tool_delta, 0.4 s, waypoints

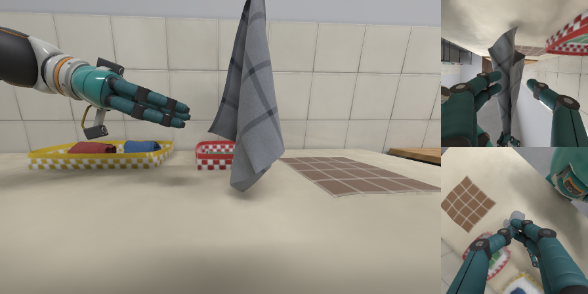R 46 -197 259, 29 92 -24, -65 0 -76, 0, tips 0 -3 145, 12 2 147, -12 4 147. L -71 -1 259, 94 33 10, -11 1 99, 40, tips 0 29 145, 12 -29 147, -12 -29 146. Base. Head -3 12. Camera 934, 0 21 98, 100 0 0

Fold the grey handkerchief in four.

R500500500500500500501t500512494i500490495m500490495 L490495530496497499496t500499500i500502500m500502500 B500500500
